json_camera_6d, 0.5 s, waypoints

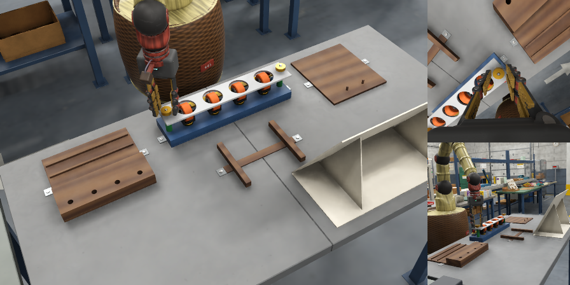R -130 -96 1290, 5 68 73, -98 -12 17, 38. Camera 992, -5 -68 -73
{"arm": {"position": [-0.130, -0.096, 1.290], "rotation": [-0.203, 0.725, -0.658, -0.978, -0.117, 0.173], "gripper": 0.038}}

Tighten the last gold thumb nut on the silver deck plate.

{"arm": {"position": [-0.130, -0.096, 1.290], "rotation": [-0.205, 0.725, -0.658, -0.978, -0.118, 0.174], "gripper": 0.017}}
